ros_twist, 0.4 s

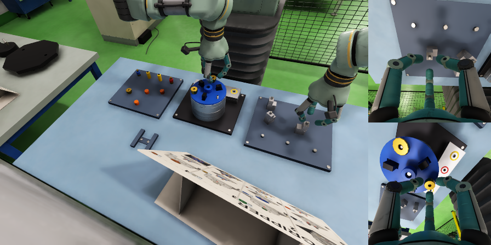R 406 -3 129, 0 0 -100, -100 5 0, 31, tips 0 -23 146, 20 12 146, -20 12 146. L 451 334 83, 0 0 -100, 54 -84 0, 31, tips 0 24 146, 21 -12 146, -20 -12 146. Base. Camera 937 171 590, -52 -32 -79, -41 91 -10

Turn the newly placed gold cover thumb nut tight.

right_twist: {linear: {x: 0.001, y: -0.001, z: 0.001}, angular: {x: 0.02, y: -0.01, z: 1.94}}
right_gripper: {position: 0.031}
right_thumb: {thumb_x: 0.000, thumb_y: 0.000, thumb_z: 0.000}
right_index: {index_x: 0.000, index_y: 0.000, index_z: 0.000}
right_middle: {middle_x: 0.000, middle_y: 0.000, middle_z: 0.000}
left_twist: {linear: {x: 0.000, y: 0.000, z: 0.000}, angular: {x: 0.00, y: 0.00, z: 0.00}}
left_gripper: {position: 0.032}
left_thumb: {thumb_x: 0.000, thumb_y: 0.000, thumb_z: 0.000}
left_index: {index_x: 0.000, index_y: 0.000, index_z: 0.000}
left_middle: {middle_x: 0.000, middle_y: 0.000, middle_z: 0.000}
cmd_vel: {linear: {x: 0.000, y: 0.000}, angular: {z: 0.000}}
